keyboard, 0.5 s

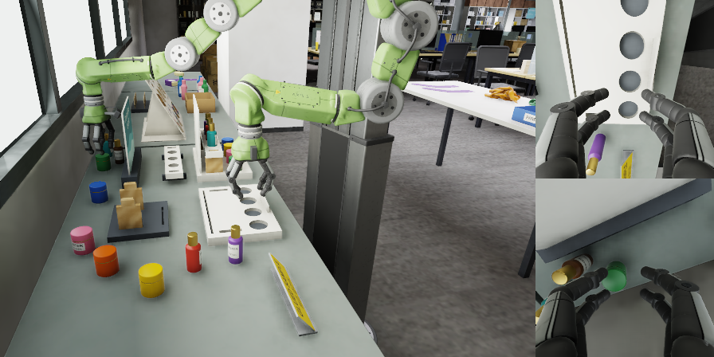R -560 447 1276, 0 100 0, -11 0 -99, 45, tips 18 -31 147, 18 30 147, -18 30 147, -18 -30 147. L -35 435 937, 1 100 2, 97 -1 25, 44, tips 18 30 146, 18 -30 146, -18 -30 147, -18 30 146. Base. Camera 536, 1 39 92, 100 -3 0

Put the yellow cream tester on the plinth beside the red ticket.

L> a64 r16 s102 e8
